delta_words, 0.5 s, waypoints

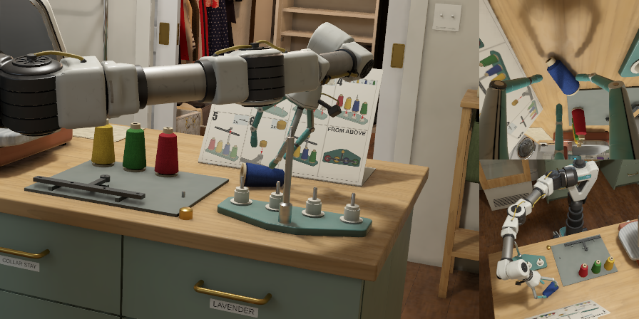R 99 436 1774, -36 91 20, -79 -19 -58, 81, tips 0 -47 200, 41 23 200, -40 23 200. Base. Camera 1414, 1 25 97, 100 -6 0

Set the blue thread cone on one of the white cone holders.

R left 12 down 48 away 6 tipaway 0 close 8t500504500i495498500m505497500 B500500500
